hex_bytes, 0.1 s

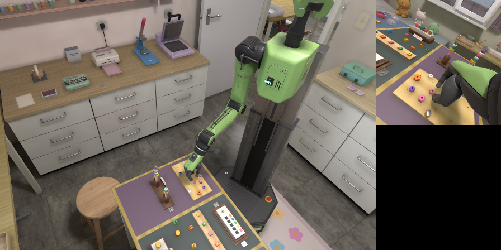R 85 1099 741, 11 98 -14, -78 0 -63, 9, tips 15 29 123, 15 63 125, 6 43 73, -10 40 65. Base. Camera 1925, 3 70 71, 100 -5 0

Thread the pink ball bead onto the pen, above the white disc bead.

8017F5809800800800E06800800800800800800800800800800800800800800800
